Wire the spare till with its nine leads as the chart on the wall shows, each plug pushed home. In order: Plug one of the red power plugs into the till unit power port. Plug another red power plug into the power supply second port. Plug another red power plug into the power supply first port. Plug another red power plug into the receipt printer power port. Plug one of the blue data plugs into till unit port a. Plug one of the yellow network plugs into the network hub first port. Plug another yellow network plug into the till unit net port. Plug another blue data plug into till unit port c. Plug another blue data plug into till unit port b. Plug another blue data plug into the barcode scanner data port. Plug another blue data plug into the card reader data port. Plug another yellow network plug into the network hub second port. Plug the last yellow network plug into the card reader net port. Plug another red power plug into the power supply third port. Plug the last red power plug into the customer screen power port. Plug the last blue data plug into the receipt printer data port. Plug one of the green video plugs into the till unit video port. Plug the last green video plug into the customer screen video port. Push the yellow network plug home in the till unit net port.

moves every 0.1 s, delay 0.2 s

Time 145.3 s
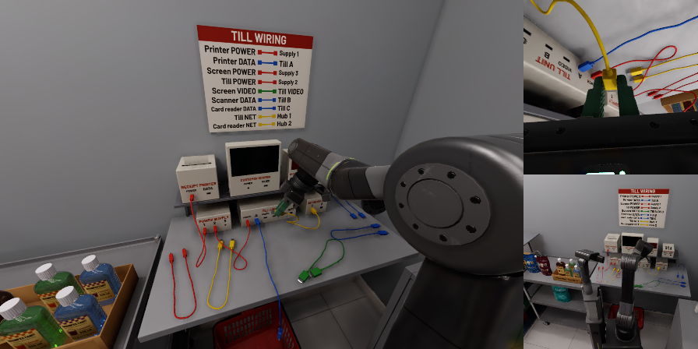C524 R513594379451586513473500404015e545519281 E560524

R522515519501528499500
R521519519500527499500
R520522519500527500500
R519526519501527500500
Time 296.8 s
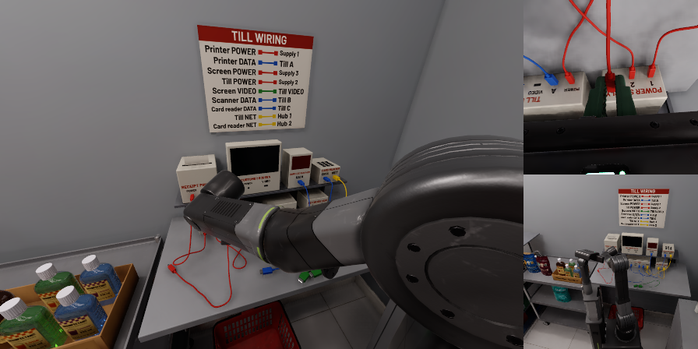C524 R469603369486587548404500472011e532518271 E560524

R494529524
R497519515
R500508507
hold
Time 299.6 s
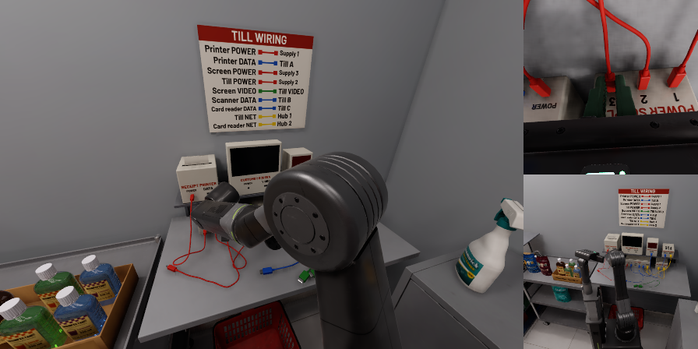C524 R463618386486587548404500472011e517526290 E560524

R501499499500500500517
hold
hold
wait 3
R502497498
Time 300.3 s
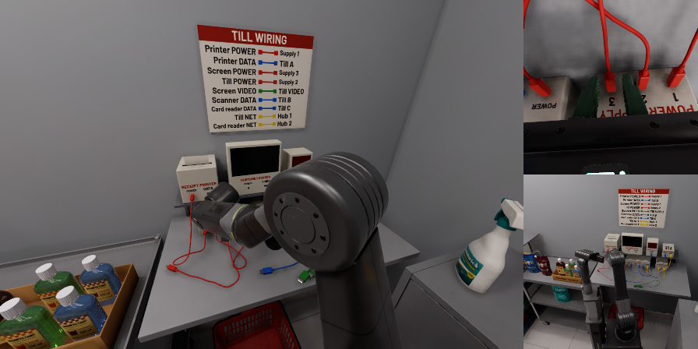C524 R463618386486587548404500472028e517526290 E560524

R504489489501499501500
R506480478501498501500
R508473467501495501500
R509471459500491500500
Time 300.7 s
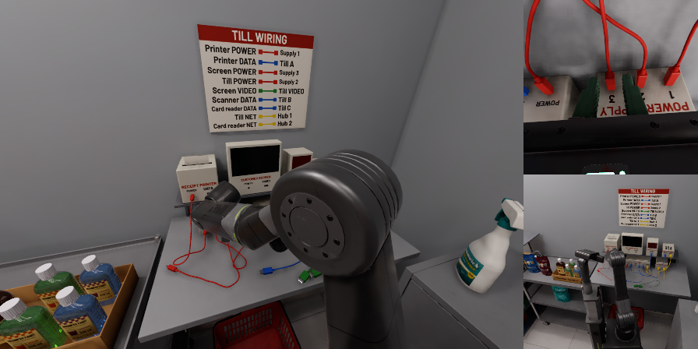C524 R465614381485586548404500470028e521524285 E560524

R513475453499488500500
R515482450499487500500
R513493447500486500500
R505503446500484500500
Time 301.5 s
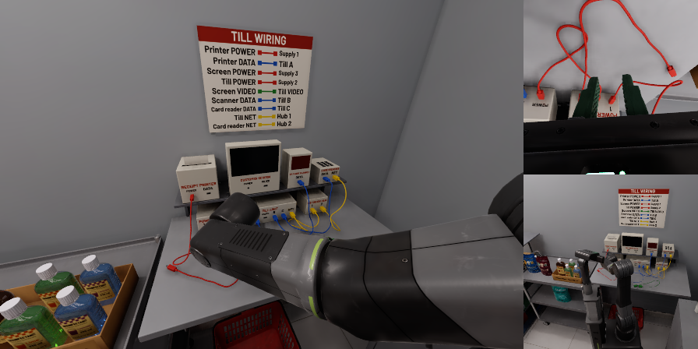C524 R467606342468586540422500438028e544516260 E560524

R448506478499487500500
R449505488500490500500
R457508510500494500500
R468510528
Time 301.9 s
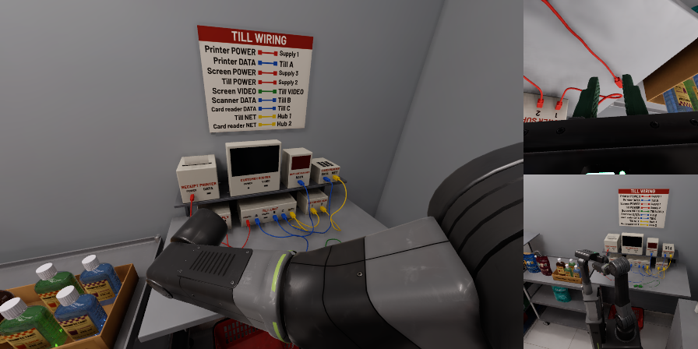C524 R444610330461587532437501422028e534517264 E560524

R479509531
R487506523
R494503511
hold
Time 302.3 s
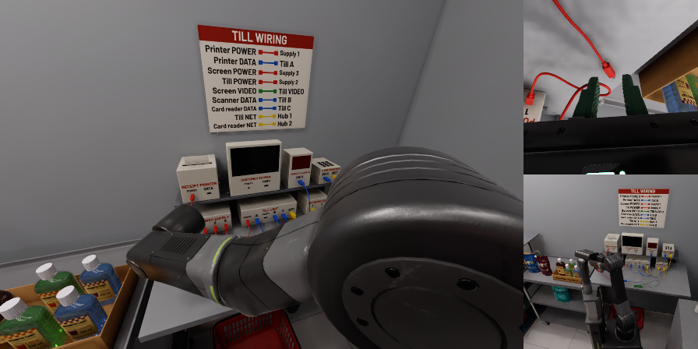C524 R434613340461587530439500421028e523520270 E560524

hold
hold
R497507503
R493515505
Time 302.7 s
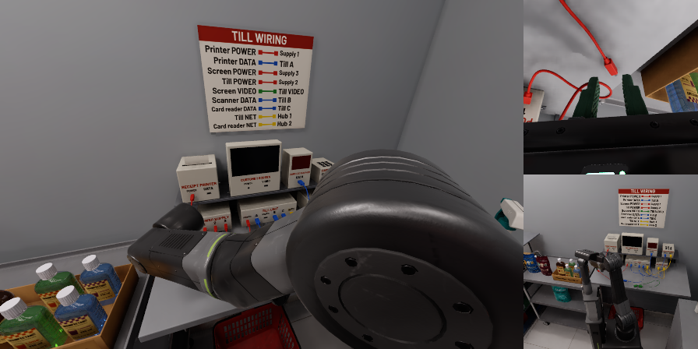C524 R433614342461587531439500421028e520521272 E560524

R492518506
R493517506
R495515505
R496511504
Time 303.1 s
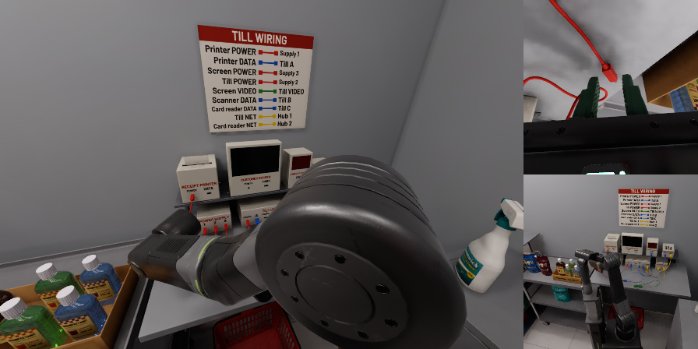C524 R429621345461587531439500421028e514524276 E560524

R498506502
hold
hold
R502499499500500501472
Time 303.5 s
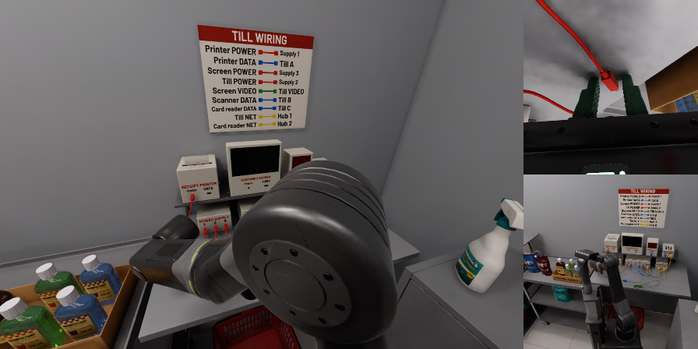C524 R428625346461587531439500421028e511525277 E560524

hold
R501499500500500500500
hold
hold
hold
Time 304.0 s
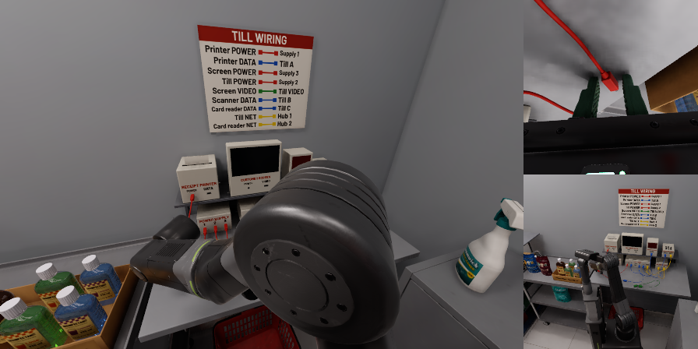C524 R428625346460587531438500421022e511525277 E560524

R503497498
R508487491
R514476481
R523468471
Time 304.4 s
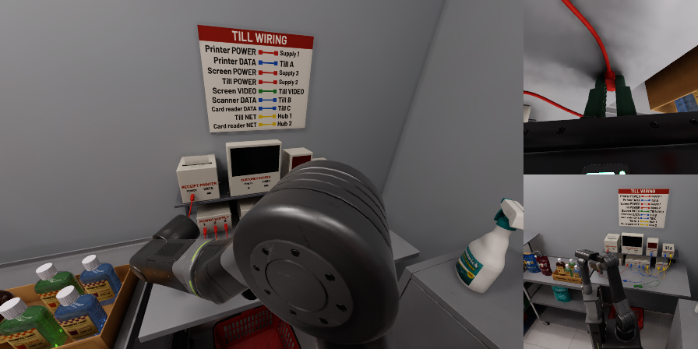C524 R428624345461587531439500421011e513524276 E560524

R530465464500502500500
R537462466500506500500
R541460473499510500500
R545458483499514500500
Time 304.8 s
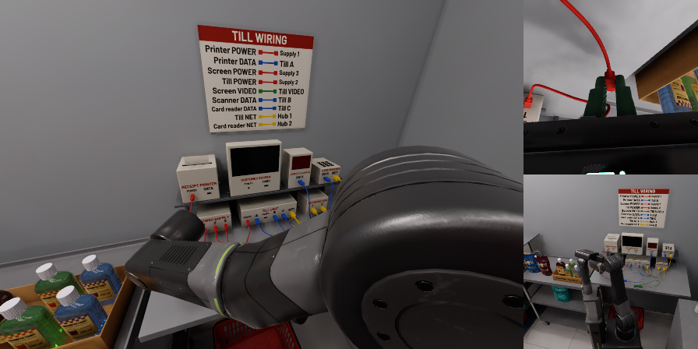C524 R437612334460586532438500422011e526519267 E560524

R549458493500516499500
R552461504500517499500
R554465512500518499500
R554469520500518500500
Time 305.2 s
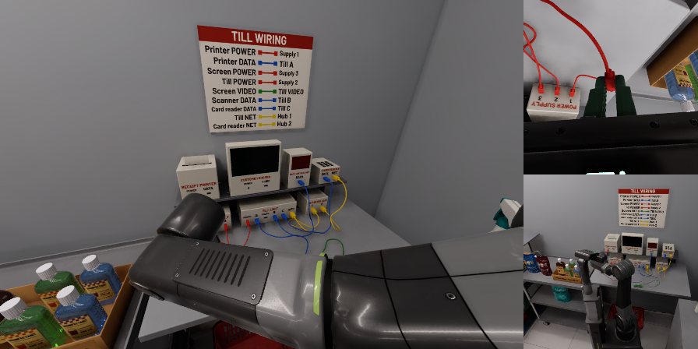C524 R459592327468586539422500438011e554516255 E560524

R553472527500517500500
R550475535500516499500
R545478542500514499500
R535483551500510499500
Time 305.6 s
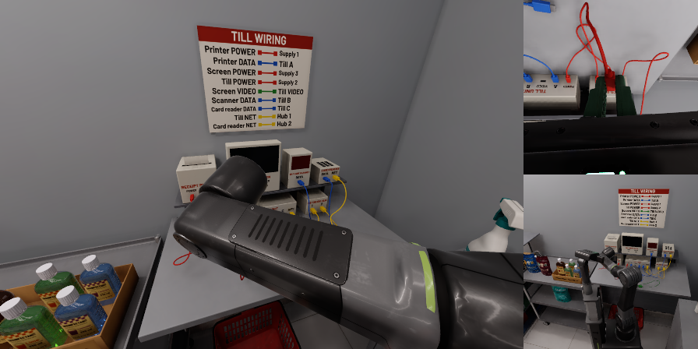C524 R479580335477586545410499457011e561516249 E560524

R525489558501506499500
R510499562
R498507563
R491514560
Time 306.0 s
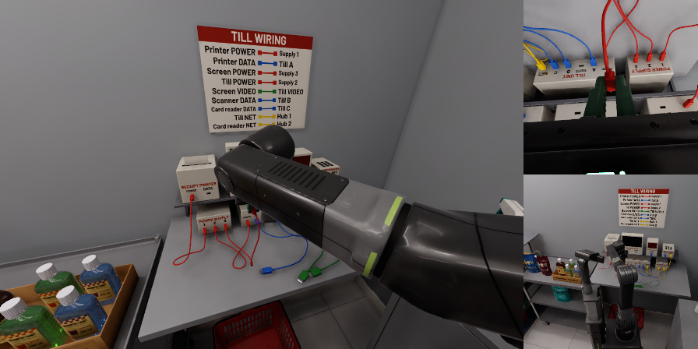C524 R494572356485587548404500471011e554516252 E560524

R488517555
R490514543
R493509531
R497503516
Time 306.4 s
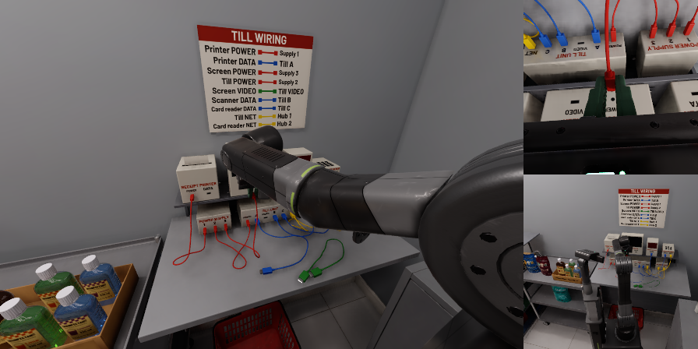C524 R491577381486587548404500471011e539517270 E560524

R499501505
hold
R501500500
hold
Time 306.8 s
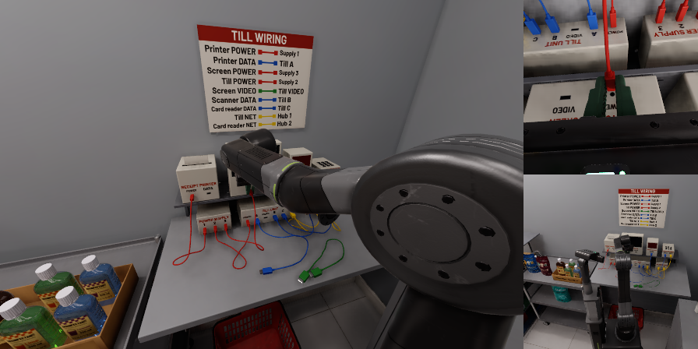C524 R488580389486586549404500471011e535519278 E560524

hold
R500499503
R499499506
R499500507
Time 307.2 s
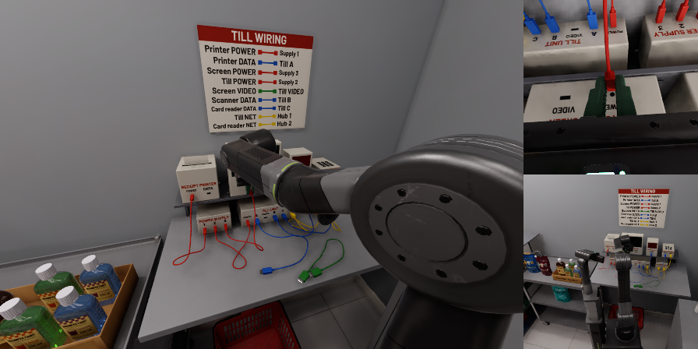C524 R488580390486586548404500471011e535519278 E560524

R499499507
R499499507
R499499508
R498499509
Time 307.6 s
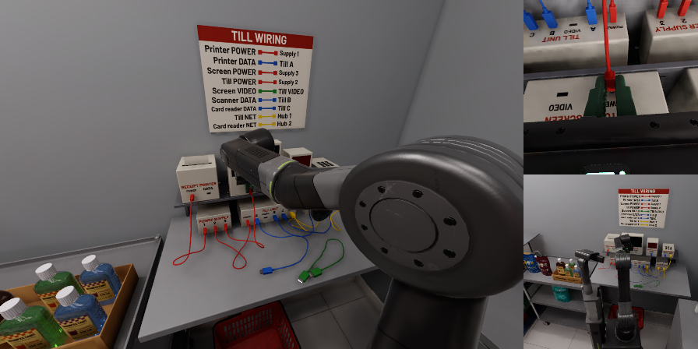C524 R487580393486587548404500471011e533520281 E560524

R498499510
R498500510
R499499506
R500499504
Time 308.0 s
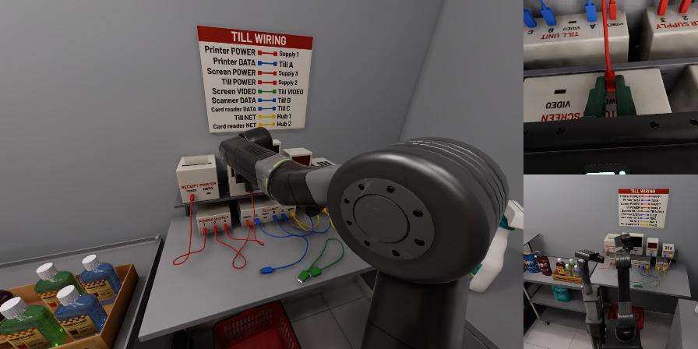C524 R487580395486587547404500471011e532521284 E560524

R500499502
hold
R501499502501500501500
hold
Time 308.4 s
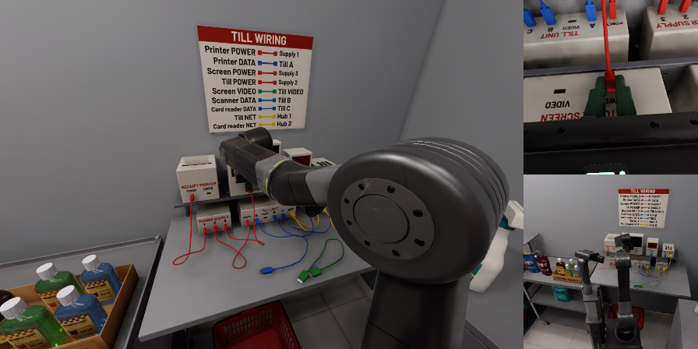C524 R487580395486587548404500471011e532520283 E560524

hold
R501500500500500500500
hold
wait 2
R501499499
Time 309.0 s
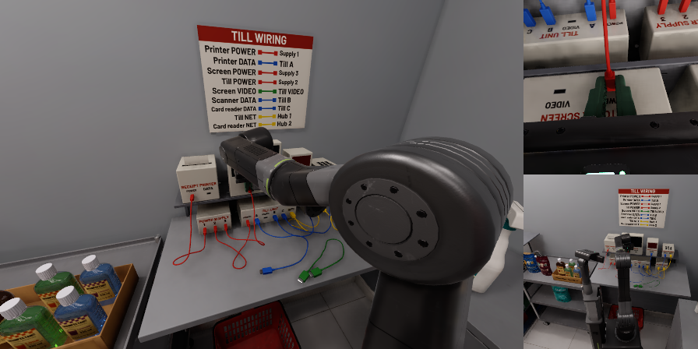C524 R487580394486587547404500471011e532520282 E560524

hold
hold
hold
R501499499500500500516
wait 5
R502498497
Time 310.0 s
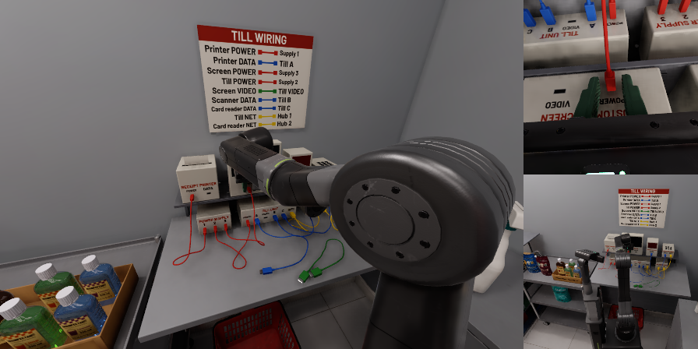C524 R487580394486587547404500471027e532520282 E560524

R505490488501498501500
R509484477501494501500
R516489464501485500500
R522501457500476500500
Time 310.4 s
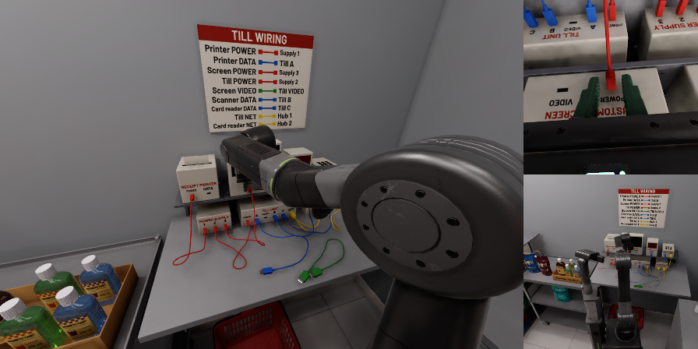C524 R489576389483586548405500467027e536519277 E560524

R523510459500471500500
R520517464500470500500
R518521469499470500500
R517522471499470500500
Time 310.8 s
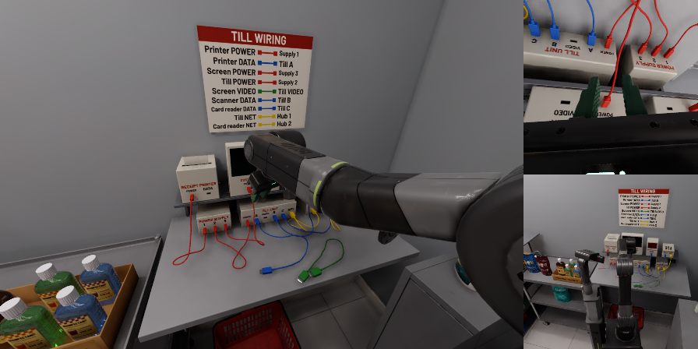C524 R498580372466586538426500432027e546516263 E560524

R516524473499470500500
R515527475500470499500
R514530477500470499500
R513532477500470500500
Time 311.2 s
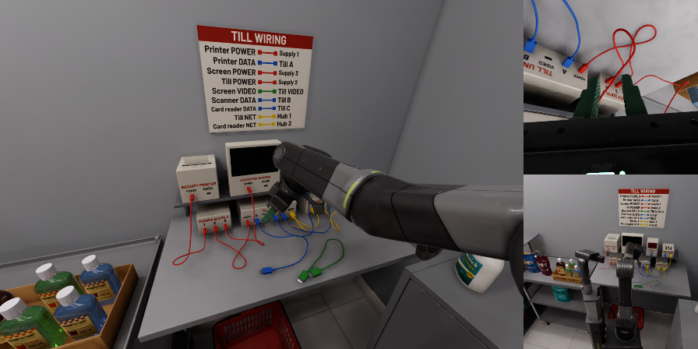C524 R505591360453586518464500407027e548516261 E560524

R512536476500471500500
R510536477500474500500
R505531480500480500500
R502523484500487499500
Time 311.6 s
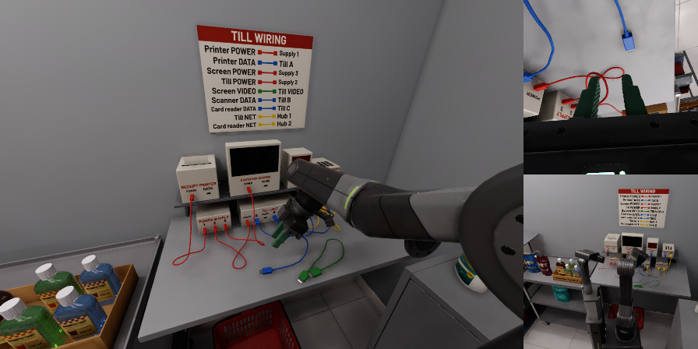C524 R509605351449586499502500400027e547516265 E560524

R501512490500493499500
hold
hold
R500500500
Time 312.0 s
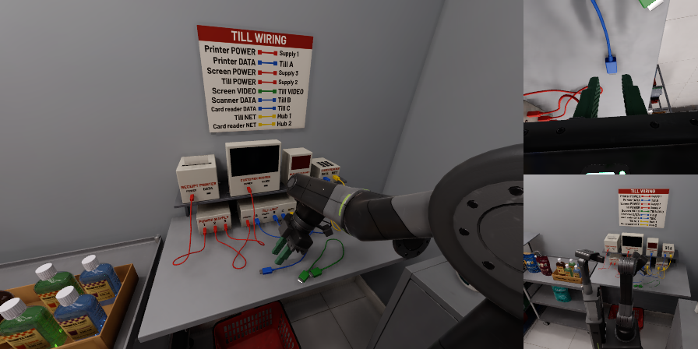C524 R510613346451586490519500402027e546517270 E560524

R496508499
R491516497
R489520497
R489520497
R491517497
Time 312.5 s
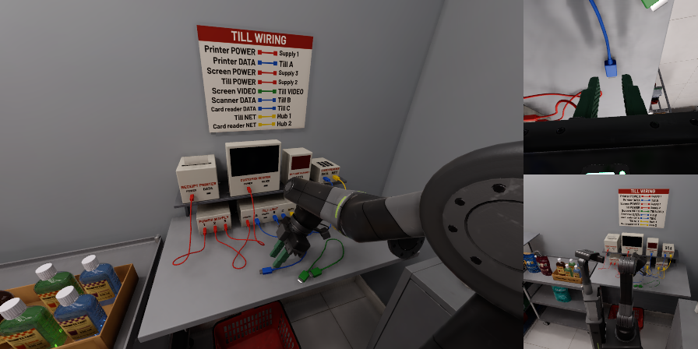C524 R507618345451587490519500402027e545517273 E560524

R494511497
R497506498
hold
hold
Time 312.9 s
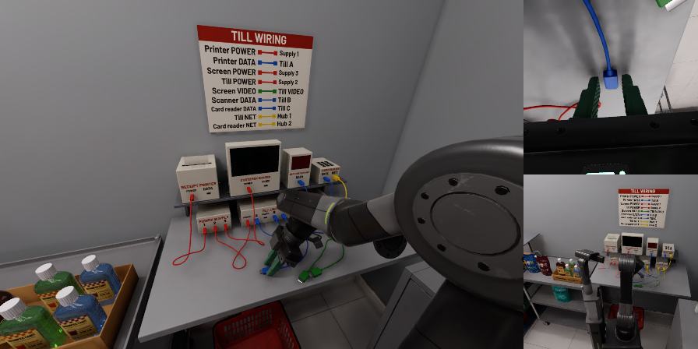C524 R503624344451586490519500402027e543518276 E560524

hold
R501499499500500500473
hold
hold
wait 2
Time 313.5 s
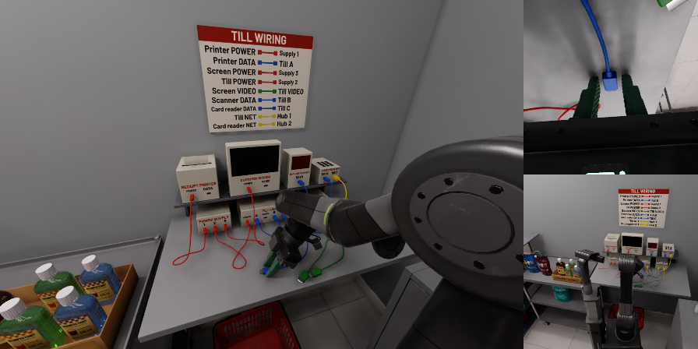C524 R503625344451587490519500402027e543518276 E560524

hold
R500492500500501500500
R500479501500504500500
R498466502500509500500
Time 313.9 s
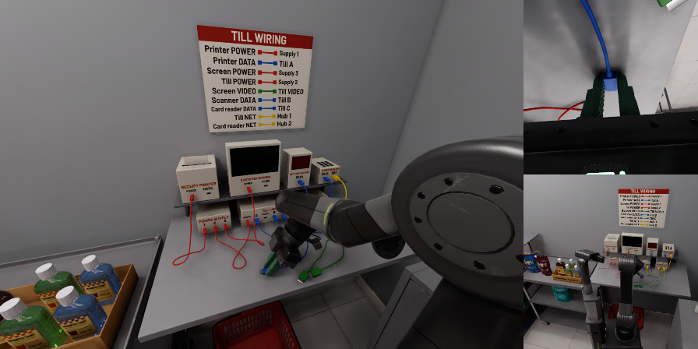C524 R503623344451587491518500402016e543517275 E560524

R494456505500516500500
R488453509500522500500
R482455511500525500500
R477460513500527500500
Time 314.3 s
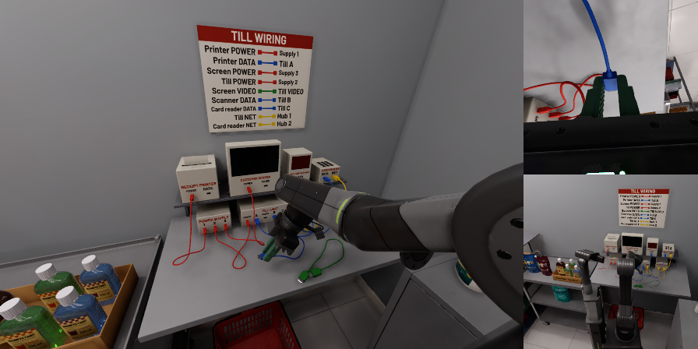C524 R501608346450587500500500400016e546516266 E560524

R473466514500527500500
R470472516500527500500
R468477518500527500500
R466482520500528500500
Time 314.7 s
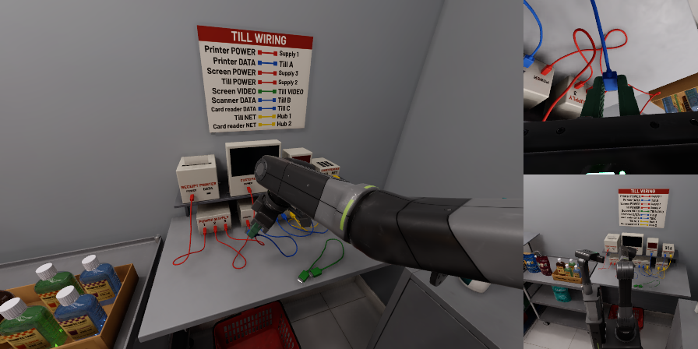C524 R488590353456587521456500410016e549516258 E560524

R465485522500528500500
R464487524500527501500
R463489527500527501500
R463491529500526500500
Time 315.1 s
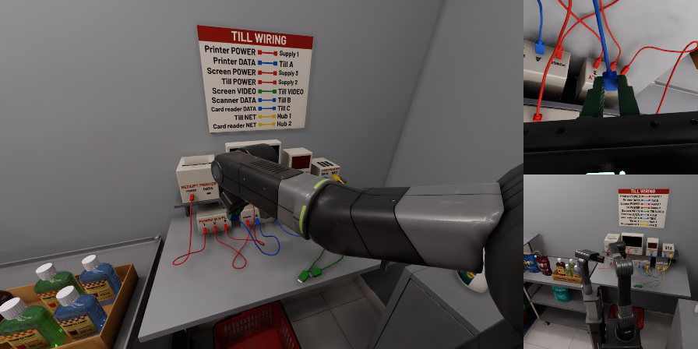C524 R475584362468588535426500432016e544516263 E560524

R464493529500523500500
R470495526501517501500
R479496521501512501500
R489497513500507501500
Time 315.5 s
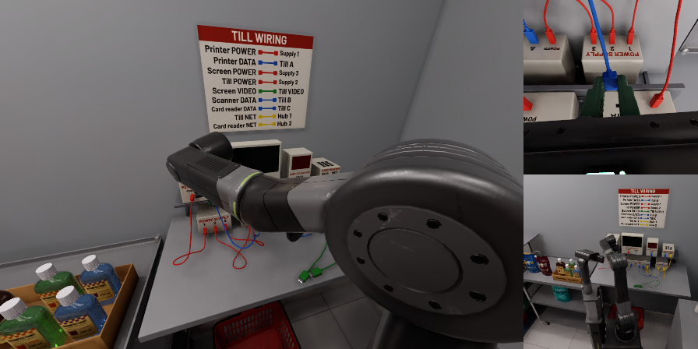C524 R458580374483588544407500463016e528520275 E560524

R497499506
R501499501
hold
hold
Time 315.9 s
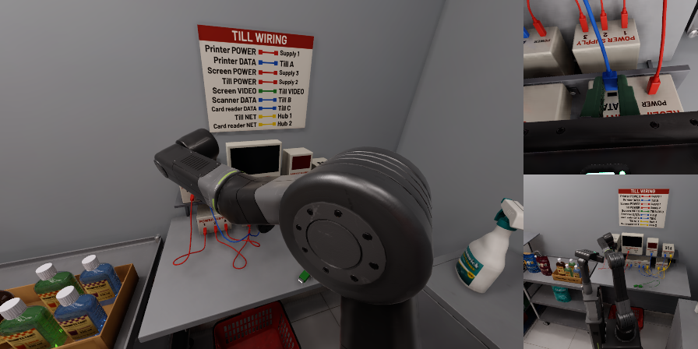C524 R453580379486588546404499472016e520523281 E560524

R501500503503501500500
R500500506505501501500
R499500507504500501500
R499500507
R500499507
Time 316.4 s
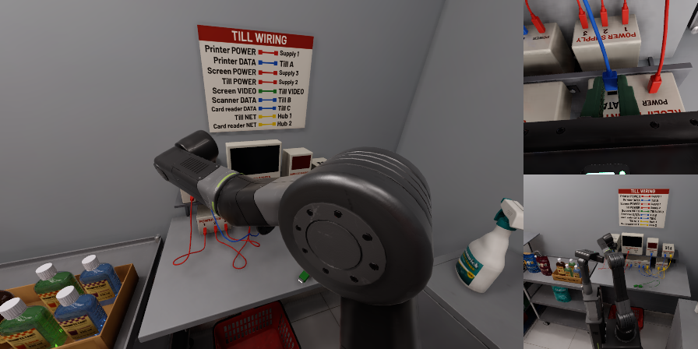C524 R453580381486586550404500472016e520523282 E560524

R499500508
R498500510
R498500511
hold
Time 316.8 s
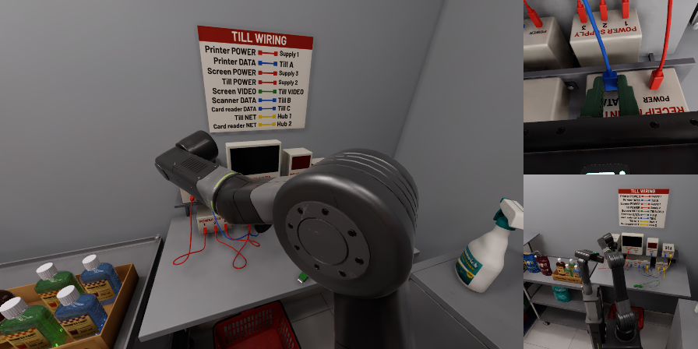C524 R452580384486586549404500473016e518524284 E560524

hold
R500500504
R500500503
R501500502
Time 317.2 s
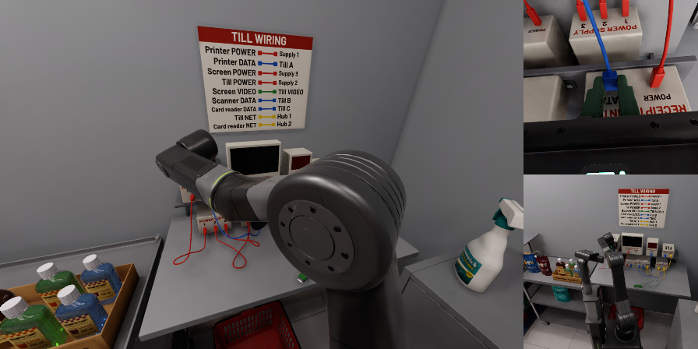C524 R452580385486586549404500472016e517525285 E560524

hold
hold
R501499500500500500500
hold
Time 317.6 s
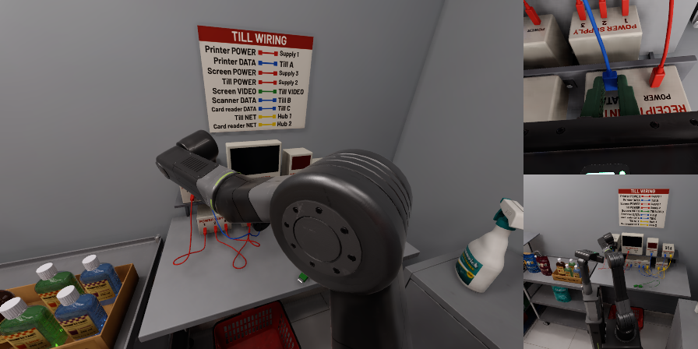C524 R452580384486586550404500472016e518524284 E560524

hold
hold
R502499499
hold
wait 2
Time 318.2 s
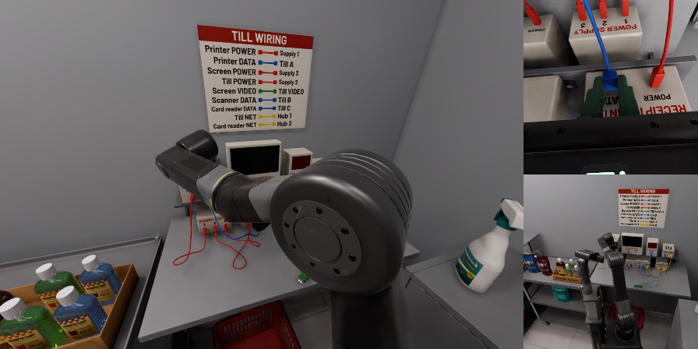C524 R452580384486586549404500472016e519524283 E560524

R502499499500500500515
hold
hold
hold
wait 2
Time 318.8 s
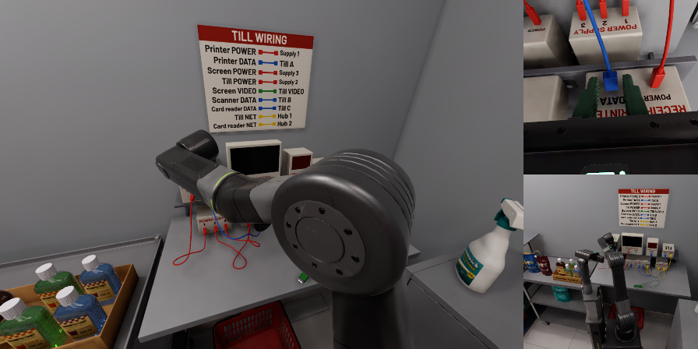C524 R452580384486586550404500472031e519524283 E560524

R502497498
R505490489501499500500
R511485478501495500500
R526488470500486501500
R539496468500478501500
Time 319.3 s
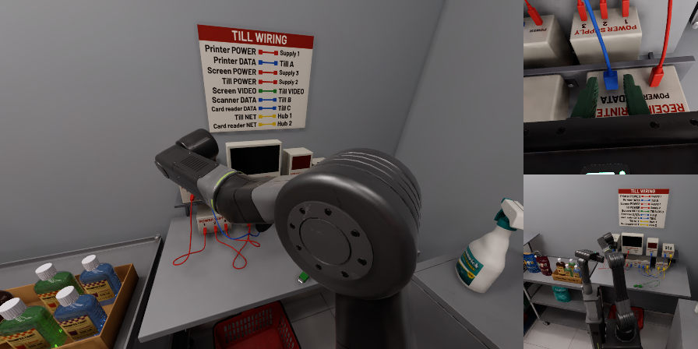C524 R453578381486585550404501471031e520523281 E560524

R546505473500473500500
R545513478499471499500
R542517482499470499500
R539518483499470499500
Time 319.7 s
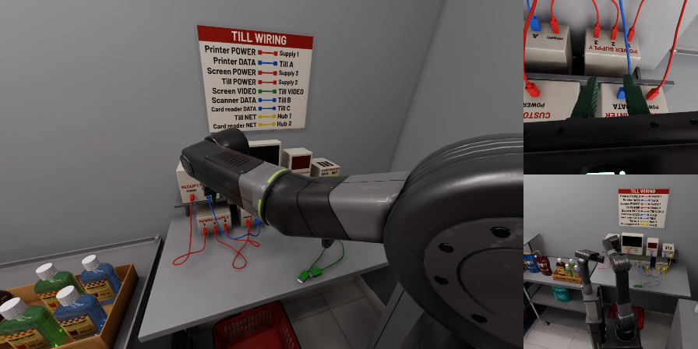C524 R470577368468585542420500439031e541516266 E560524

R537517484499470499500
R536517484500470500500
R535517484500470500500
R535517484500470499500
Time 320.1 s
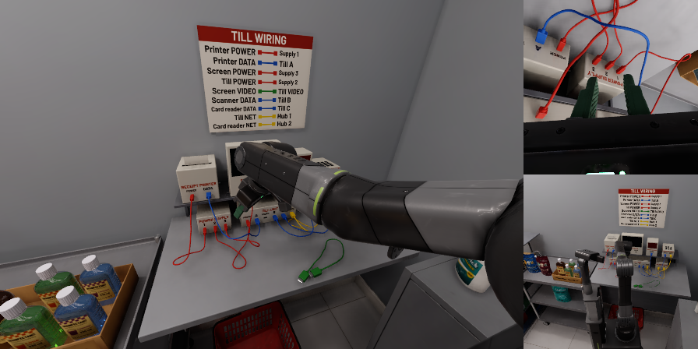C524 R484584362455586526450500413031e546516262 E560524

R535518485500469499500
R536518485500469499500
R537518486500470499500
R538519486500470498500
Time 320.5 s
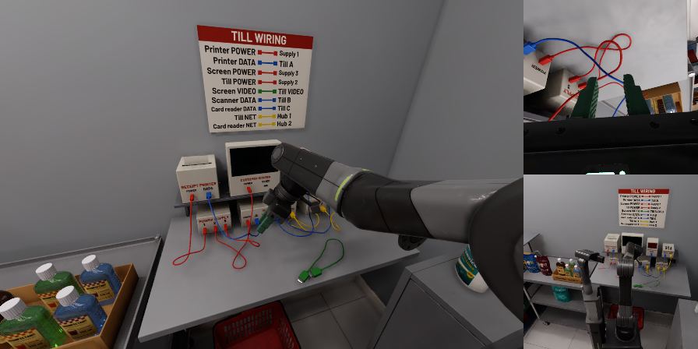C524 R502593354448586500500501400031e547516266 E560524

R540521485500470498500
R542522484500470499500
R544523484500471499500
R543523485500474498500
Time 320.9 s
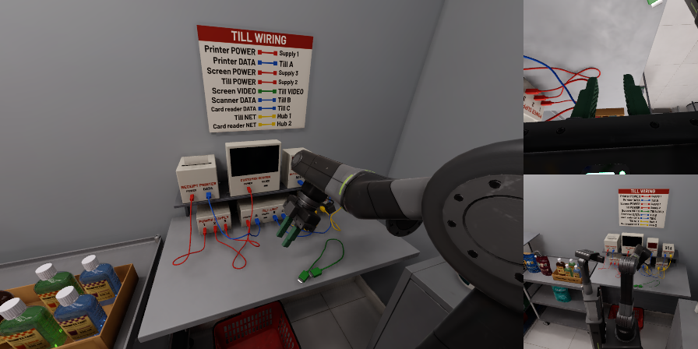C524 R519602348454586478544501410031e547517275 E560524

R535520487500481498500
R525515490500488499500
R513508494500494499500
R505502498
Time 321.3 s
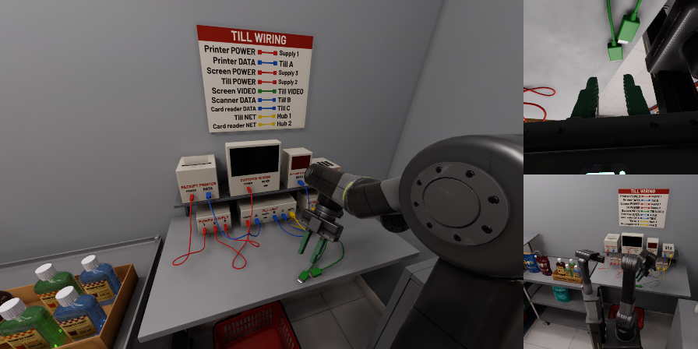C524 R534610343463586465570501428031e548518280 E560524

R501500499500499499500
hold
R499502499
R496509498
